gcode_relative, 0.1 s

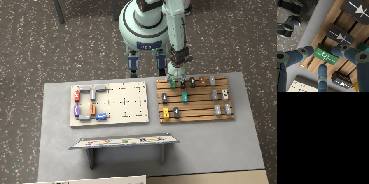R 307 117 855, -1 0 -100, 100 0 -1, 39, tips 0 -28 146, 23 13 146, -24 13 146. Base. Camera 1230 -128 2478, -46 2 -89, 7 100 -1

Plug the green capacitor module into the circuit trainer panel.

G91 G1 X0.8 Y-3.8 Z-2.0 A0.0 B0.0 C0.0 S38.7
